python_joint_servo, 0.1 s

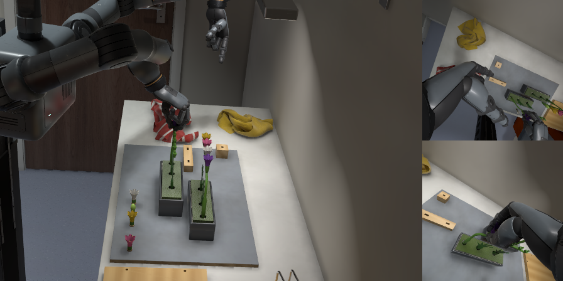R joints 119 26 -96 101 -103 68 -78, 432 142 233, 1 2 -100, 100 7 1, 2, tips 17 36 123, 24 55 124, 6 53 124, -14 43 56. L joints 35 97 -24 71 -61 102 -112, 487 424 388, -11 -85 -52, -26 -48 84, 70, tips 17 12 122, 29 -105 124, 6 -44 75, -13 -41 66. Torso joints 726. Base. Camera 752 -1475 1092, -11 87 -48, 98 18 9
right.servo_j([2.076, 0.459, -1.674, 1.767, -1.789, 1.184, -1.368])
right.gripper.move(0.002)
right.move_thumb(0.017, 0.036, 0.123)
right.move_index(0.024, 0.055, 0.124)
right.move_middle(0.006, 0.053, 0.124)
right.move_ring(-0.014, 0.043, 0.056)
left.servo_j([0.615, 1.699, -0.414, 1.246, -1.061, 1.780, -1.947])
left.gripper.move(0.070)
left.move_thumb(0.017, 0.012, 0.122)
left.move_index(0.029, -0.105, 0.124)
left.move_middle(0.006, -0.044, 0.075)
left.move_ring(-0.013, -0.041, 0.066)
torso.move(0.726)
base.move(0.000, 0.000, 0.000)

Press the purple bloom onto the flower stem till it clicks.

right.servo_j([2.068, 0.450, -1.680, 1.764, -1.797, 1.179, -1.361])
right.gripper.move(0.000)
right.move_thumb(0.018, 0.047, 0.120)
right.move_index(0.024, 0.050, 0.123)
right.move_middle(0.006, 0.049, 0.122)
right.move_ring(-0.013, 0.043, 0.056)
left.servo_j([0.621, 1.694, -0.416, 1.241, -1.065, 1.783, -1.948])
left.gripper.move(0.071)
left.move_middle(0.006, -0.044, 0.074)
